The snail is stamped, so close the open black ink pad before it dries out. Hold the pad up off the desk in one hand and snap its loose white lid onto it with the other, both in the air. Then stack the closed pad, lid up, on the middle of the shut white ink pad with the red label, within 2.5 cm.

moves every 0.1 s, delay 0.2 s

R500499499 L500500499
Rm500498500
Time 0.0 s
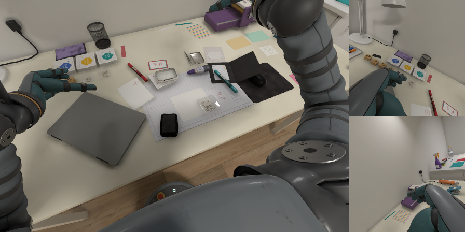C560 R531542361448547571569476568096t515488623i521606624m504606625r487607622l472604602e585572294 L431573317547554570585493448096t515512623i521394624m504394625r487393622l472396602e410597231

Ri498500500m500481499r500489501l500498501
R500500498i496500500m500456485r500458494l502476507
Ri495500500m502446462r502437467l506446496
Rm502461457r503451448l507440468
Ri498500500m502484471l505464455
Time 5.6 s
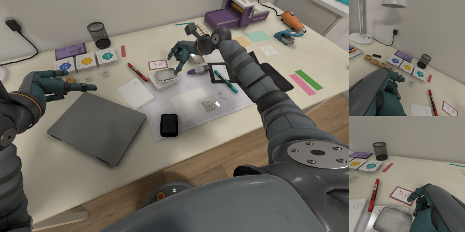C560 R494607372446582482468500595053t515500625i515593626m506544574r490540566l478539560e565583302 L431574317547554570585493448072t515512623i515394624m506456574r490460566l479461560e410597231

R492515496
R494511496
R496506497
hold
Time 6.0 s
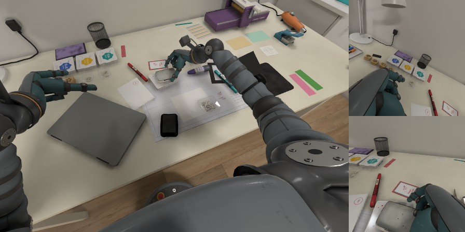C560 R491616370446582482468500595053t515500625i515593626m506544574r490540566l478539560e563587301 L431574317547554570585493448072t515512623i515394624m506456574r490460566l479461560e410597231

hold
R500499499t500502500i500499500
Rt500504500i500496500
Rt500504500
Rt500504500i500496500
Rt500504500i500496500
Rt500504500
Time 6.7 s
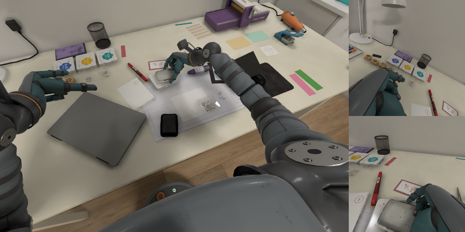C560 R490617370446582482468500595048t515504625i515590626m506544574r490540566l478539560e562588301 L431574317547554570585493448072t515512623i515394624m506456574r490460566l479461560e410597231

Rt500504500i500496500
Rt500504500i500496500
Rt500504500i500496500
Rt500502500i500498500
Rt500507500i500493500m500500498r500501498l501500498
Rt501513499i501487499m500500497r500500497
Rt501514499i501486499m501500497r500500497l501500497
Rt501515499i501485499m501500497r500500497
Rm500500497r500500497l501500497
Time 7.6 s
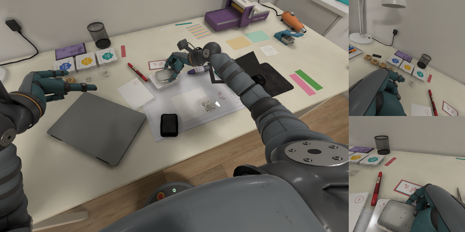C560 R490617370446582482468500595039t515510624i515584626m506544572r490540564l479539558e562588301 L431574317547554570585493448072t515512623i515394624m506456574r490460566l479461560e410597231

Rm500500497r500500497
Rm500500497r500500497l500500498
R500498499m500500497r500501497l500500498 Lt500497501i500502501
R500495499 L500499498501501499500t500492502i500508502
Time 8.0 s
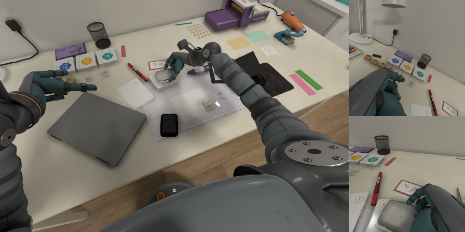C560 R490617370446582482468500595039t515510625i515583626m506544568r490540560l479539555e562588301 L431574317547554570585493448072t515512623i515394624m506456574r490460566l479461560e410597231

R501491499m500500497r500501498l500501498 L500498498502501497500t500495501i500506501
R502486498500501501500 L501498498504502494500t500488503i500511503m500500499r500500498l500500499
R501482497499501502500 L502498499506504492500t500499500i500496499m499500500r500500499l500501500
R500478495498500504500m500501499r499501499l500501499 L503497499507506490500t500498499i500497498m500500501l500500501
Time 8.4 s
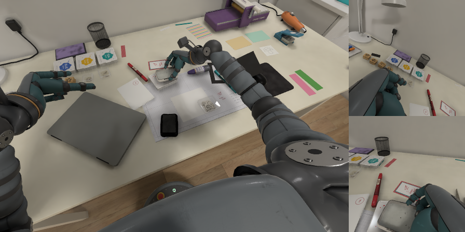C560 R490614370445582482469500595039t515510625i515583626m506544564r491541557l479540552e563587301 L432573317551550571584491446058t515504625i515406627m506456574r490460566l479461559e411599229

R499477493497500507500 L504497498508506488500t500502498m500500501r500500501l500500501
R498478489496500510500 L504497498509506487500t500501499i500502499
R496480486494501512500r500502499 L504496498510507486500t500498500i500504500
R495483484493501514500 L504496499510507485500t500481501i500520501m500500497r500500498l500500498
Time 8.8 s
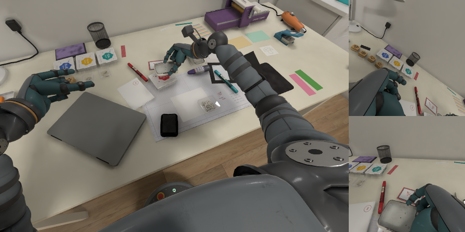C560 R490605367439576480469501595039t515510625i515583626m506545563r490542556l478541551e564585301 L434571317562534570577485439057t515503625i515404625m506456575r490460566l479461560e414602224

R493486482493501516500 L504497499510507485500t500499500i499500500m500500499r500499500l501500500
R493486481493501517500e507509488 L504497499510507486500t500504499r500500501
R492486481493501517500 L504496499510507486500i500490499m500500501r500500501l500500501
R492487481493502517500 L505496499509507486500m500500501
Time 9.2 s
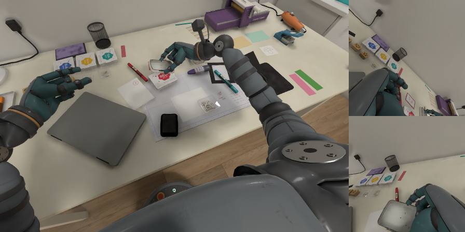C560 R486596359421555473470504595039t515510625i515583626m506545563r490543556l478541551e568589296 L436569317576504565564478427050t515498625i515409626m506456573r490460566l479461560e420607217

R492488480492501517500 L505497499509507486500
R492487481492501517500 L505497499510507486500
R491487481493501517500 L506496499510507486500
R492488480493501517500 L507497500509507486500
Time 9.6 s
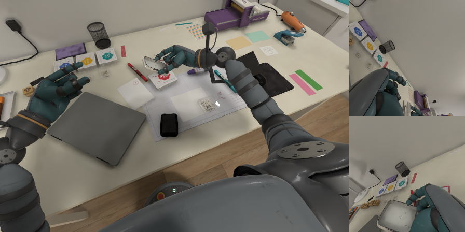C560 R482590352410533470471508595039t515510625i515583626m506545563r490543556l478541551e570593291 L438566316580482557553477418055t515501624i515406625m506457574r490460566l478461560e424609215

R492487480493501517500 L508497501509507487500
R491487481493501517500 L512496502508505489500
R490487481492501517500 L516497503506504491500
R491487480492501517500 L520498504504504493500e512503507
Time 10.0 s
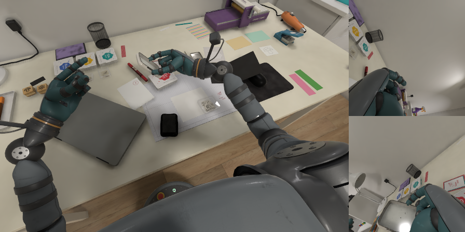C560 R478584344405505470471511595039t515510625i515583626m506545563r490543556l478541551e568600283 L441564317579458544539480410055t515501624i515406625m506457574r490460566l478461560e430612216

R491488480493501517500 L522499506503502496500e505501505
R490488480493501517500 L521499506502501498500e503500505
R490487480493501517500 L518499505e499499504
R490488480493501516500 L513500504e495499503
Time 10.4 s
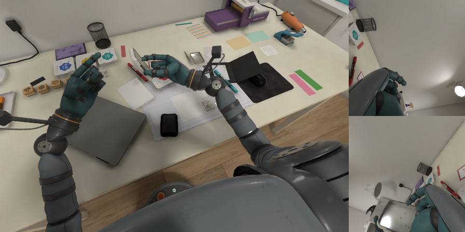C560 R474577335407476473469514594039t515510625i515583626m506545563r490543556l478541551e563607274 L450563319577448538534483407055t515501624i515406625m506457574r490460566l478461560e436613219

R490489481494501515500 L509500502e495499502
R492490484495501513500 Le497499501
R494492488496501510500
R496494491497500507500
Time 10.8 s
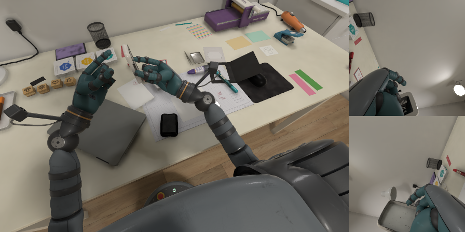C560 R470571328415452478467516593039t515510625i515583626m506545563r490543556l478541551e555613264 L456563321577448537533483407055t515501624i515406625m506457574r490460566l478461560e435613220

R498496494498500504500e499501497
Re502499501
hold
hold
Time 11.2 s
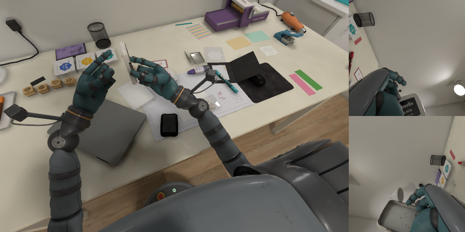C560 R473566326419444482467517593039t515510625i515583626m506545563r490543556l478541551e554612259 L459560323577448537533483407055t515501624i515406625m506457574r490460566l478461560e438610222

hold
hold
hold
L501499498
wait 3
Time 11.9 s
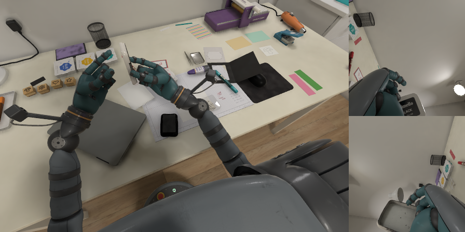C560 R469569325420444481466517593039t515510625i515583626m506545563r490543556l478541551e551614259 L456563321577448537533483407055t515501624i515406625m506457574r490460566l478461560e435613220

L504502500
L509503501500500499500
L513503502
L515502503500500499500e501501503
L514500503e495499504
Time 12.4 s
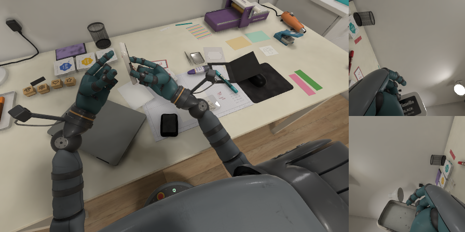C560 R469569325419444481466517593039t515510625i515583626m506545563r490543556l478541551e551614259 L458564321576447537533482407055t515501624i515406625m506457574r490460566l478461560e437613220

L512497503e494498505
L508496502e496498505
L505497500
hold
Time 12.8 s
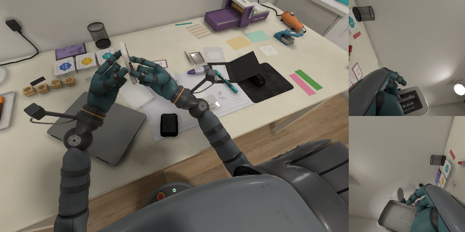C560 R473566326419444482467517593039t515510625i515583626m506545563r490543556l478541551e555612260 L467561324576447537532482407055t515501624i515406625m506457574r490460566l478461560e439610223

hold
L500499500
Lt500495500i500505500
hold
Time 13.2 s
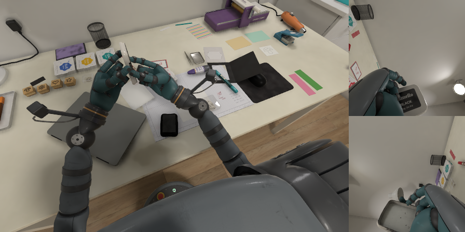C560 R473566326419444482467517593039t515510625i515583626m506545563r490543556l478541551e555612259 L468560325576447537532482407055t515501624i515406625m506457574r490460566l478461560e438610224

Lt500495500i500505500
Lt500495500i500505500
Lt500495500i500505500
Lt500495500i500505500
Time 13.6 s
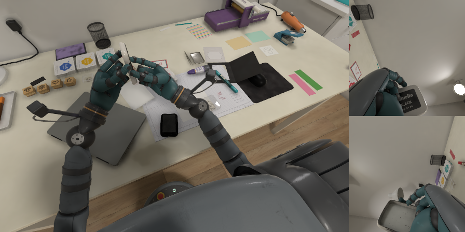C560 R469569325419444481466517593039t515510625i515583626m506545563r490543556l478541551e551614259 L465563324576447537533482407048t515496624i515411625m506457574r490460566l478461560e435613223

Lt500496500i499500500
Lt500496500i500499500
Lt500501500i500501500
Lt500495500i501507500m500500499r500500499l500500499
Lt500490500i501512500m500500497r500500497l501500497
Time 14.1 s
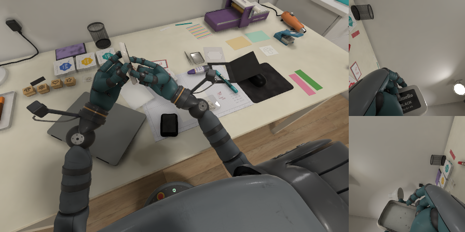C560 R469569325419444481466517593039t515510625i515583626m506545563r490543556l478541551e551614259 L465563324576447537533482407040t515491624i515414625m506457574r490460566l478461560e435613223

Lt501486499i501515499
Lm500500497r500500497l501499497
Lt501485499i501515499m500500497r500500497
Lm500500497r500500497l501500498
Lm500500497r500500497l500500498
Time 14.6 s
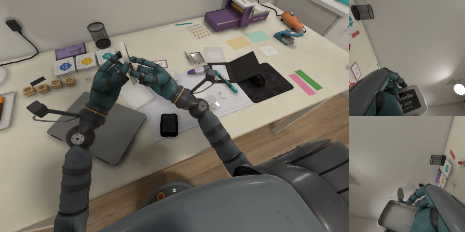C560 R469569325420444481466517593039t515510625i515583626m506545563r490543556l478541551e551614259 L465563324576447537533482407038t515489624i515416625m506456571r490460563l479460556e435613223

Lm500500497r500500497l500500498
Rt500508500i500493500
Rt499500500i500499500 Lm500500497r500499498l500499498
Rt500499500i500501500
Rt500499500i500502500
Rt500498500i500502500 Lm500499498r499499499l500499499
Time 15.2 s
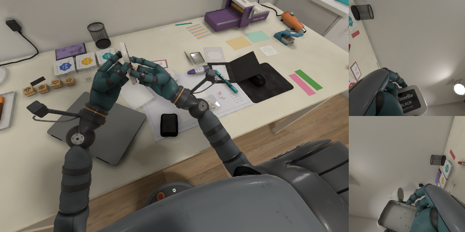C560 R469569325420444481466517593042t515508625i515585626m506545563r490543556l478541551e551614259 L465563324576447537533482407038t515489625i515416625m506456564r490459558l479459552e435613223

Rt500498500i500503500
Rt500493500i500508500m500499504r500498504l500500502
Rm500498507l500499503 Lr500499499
Rm500498507r500498507l501498506
Rm500500506r500500504
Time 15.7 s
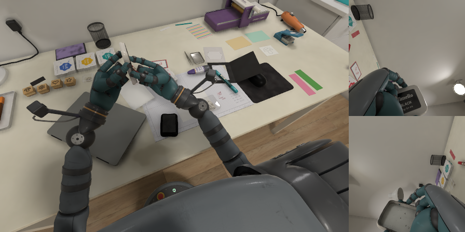C560 R469569325419444481466517593047t515505625i515589626m506544564r490543557l478541552e551614259 L465563324576447537533482407038t515489625i515416625m506455563r490458557l478458552e435613223

R502500500m500501504r500500504l500500503
R506500501m500501503l500500502
R511500502r500500502l500500502
R516500502501499500500
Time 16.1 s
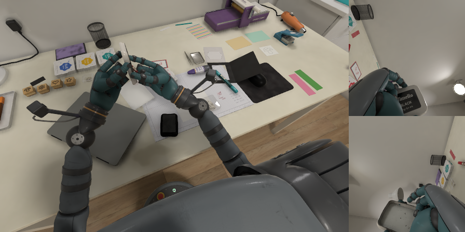C560 R470569325420444481466517593053t515501625i515593626m506543572r490541563l479539557e551614259 L465563324576447537533482407038t515489625i515416625m506455563r490458556l478458551e435613223

R519501501503498498500r500499501
R521502499505497497500r500499501
R521503495508496496500
R519503491510494495500
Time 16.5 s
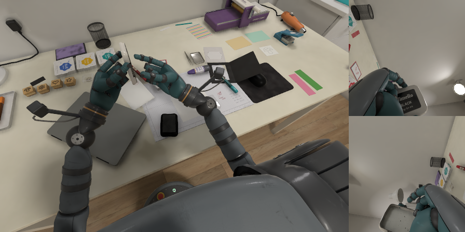C560 R481567327419446479465515593053t515501625i515593626m506544574r490541565l478539559e559611259 L468560325576447537532482407038t515489625i515416625m506455563r490458556l478458551e438610224

R515504488512493493500 L500500499
R511505485513492492500 L501501501500501502500
R510505482513491492500 L502503504499502505500
R509505482514491492500 L503505506499502507500
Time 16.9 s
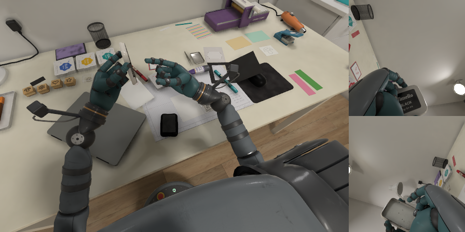C560 R488569323417456465459506591053t515501625i515593626m506544574r490540566l478539559e563609259 L468560325576447537532482407038t515489625i515416625m506455563r490458556l478458551e438610224

R508505483514491492500 L504507508499502510500
R507505486514491493500 L504508511499503513500
R506505489514492492500 L506511514499503515500
R504504492514492492500 L507511515498503516500
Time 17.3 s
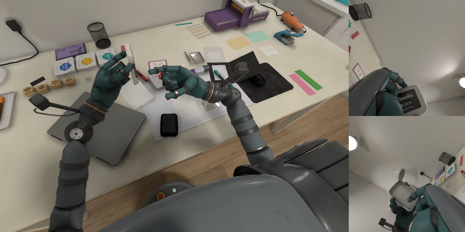C560 R492572315419476447447493585053t515501625i515593626m506544574r490540566l478539559e569607262 L470563328583456535531484406038t515489625i515416625m506455563r490458556l478458551e435609227

R503504495514491492500 L507511515498504517500
R501505498514491492500 L506512516498504518500
R500505501513492492500 L507512516498504518500
R499505502513492492500 L507511515499504517500
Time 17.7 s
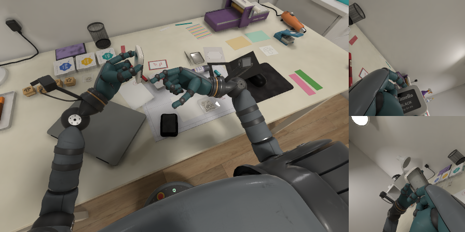C560 R491578310425498433435483574053t515501625i515593626m506544574r490540566l478539559e569607268 L470572334592478531530489405038t515489625i515416625m506455563r490458556l478458551e426607234

R499504502514491492500 L507510515499504517500
R499504502514491492500 L508510516498503517500
R499505502514492491500 L508511516498503517500
R499505502514492491500 L508511515498504517500
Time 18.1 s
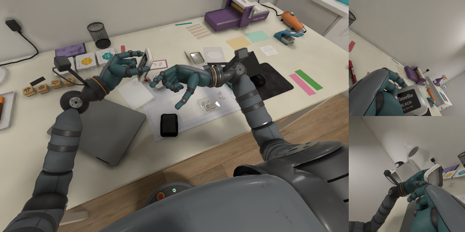C560 R491581311436522426423478560053t515501625i515593626m506544574r490540566l478539559e569602278 L473578341597505525525495403038t515489625i515416625m506455563r490458556l478458551e422601244

R498504501514492492500 L508511515499504517500
R498504501514492492500 L508511516499504517500
R499505501514492492500 L509511516498504517500
R499505501513492492500 L509511515498503518500
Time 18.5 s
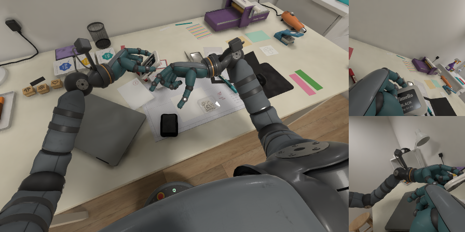C560 R491584312450545426413477544053t515501625i515593626m506544574r490540566l478539559e568597287 L477584348593531519521498402038t515489625i515416625m506455563r490458556l478458551e422593254

R498505501513491492500 L509511515499503517500
R498505500514491492500 L509510516499504517500
R498505500514492492500 L509511515498504517500
R498505500514492492500 L509511515499503517500
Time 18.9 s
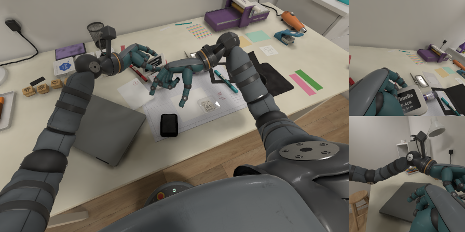C560 R492587314467565432406481528053t515501625i515593626m506544574r490540566l478539559e565592294 L480591356583555512515500401038t515489625i515416625m506455563r490458556l478458551e426585264

R498505500514492492500 L509513514499503516500
R498506500514492492500 L508515512499503515500e519477517
R498509499512492493500 L506517510499502512500e517479514
R498513498511493494500 L504517507500502509500e516485510
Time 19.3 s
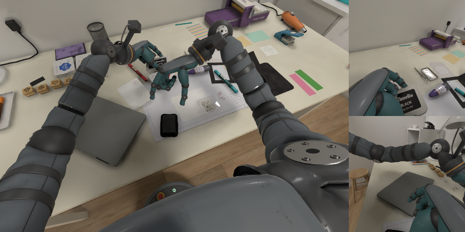C560 R492591315484582445401489512053t515501625i515593626m506544574r490540566l478539559e562588300 L484597363566575506509500400038t515489625i515416625m506455563r490458556l478458551e433575273

R499517497509495495500 L503517504500501507500e515490507
R499520496507496496500 L502516502500500504500e512493505
R499522496504497498500 L501513500e508496503
R499522496502499499500 L500509498e504499502
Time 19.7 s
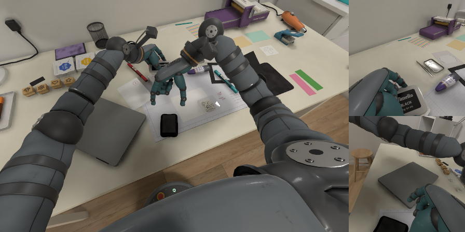C560 R492598315499592460400498499053t515501625i515593626m506544574r490540566l478539559e561587301 L486607367554584503505500400038t515489625i515416625m506455563r490458556l478458551e440568277

R500518497 L500505498
R500513497 L499502498500500500500
R500508498 L500499497
hold
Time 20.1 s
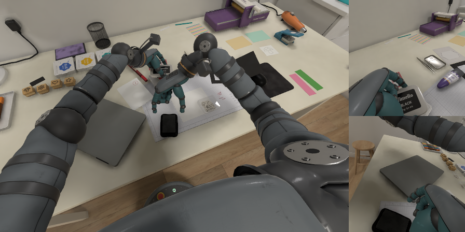C560 R492606314501593462400500497053t515501625i515593626m506544574r490540566l478539559e562590299 L486611368553585503505500400038t515489625i515416625m506455563r490458556l478458551e441568278

hold
hold
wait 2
L499499496
hold
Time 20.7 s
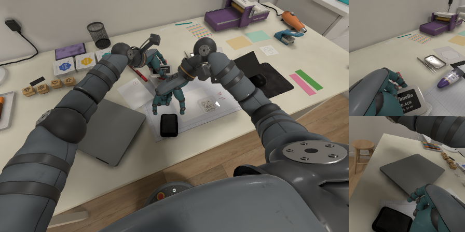C560 R492609314501593462400500497053t515501625i515593626m506544574r490540566l478539559e562590298 L486611368553585503505500400038t515489625i515416625m506455563r490458556l478458551e441568278

hold
hold
R499505497 L500501497t501482498i501519498r500499499
R499511495 L500504498500500501500
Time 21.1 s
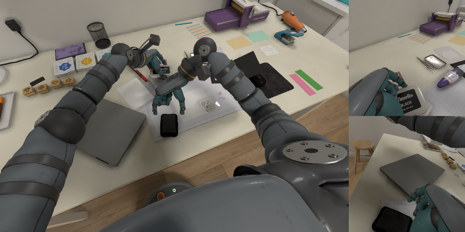C560 R492609314501593462400500497053t515501625i515593626m506544574r490540566l478539559e562590298 L486611367553585503505500400038t515489625i515416625m506455563r490458556l478458551e440568278

R499518493 L500508498t501480497i501520498
R500522492 L500511498500500501500i502520498e506498500
R500521492 L500511498
R499517492 L499507498501500501500
